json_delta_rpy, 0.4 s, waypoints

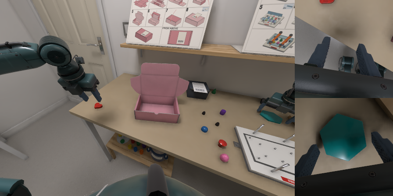R 510 -626 25, 18 -24 -95, -78 -63 1, 97. L 433 268 146, 25 0 -97, 0 -100 0, 50. Base. Camera 115 6 412, 78 6 -62, 7 -100 0

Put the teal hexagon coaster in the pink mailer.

{"right": {"position": {"x": 4.4, "y": -4.5, "z": -8.4}, "rotation": {"roll": 2.1, "pitch": 1.8, "yaw": 0.1}}, "left": {"position": {"x": 0.1, "y": 0.3, "z": -0.5}}}
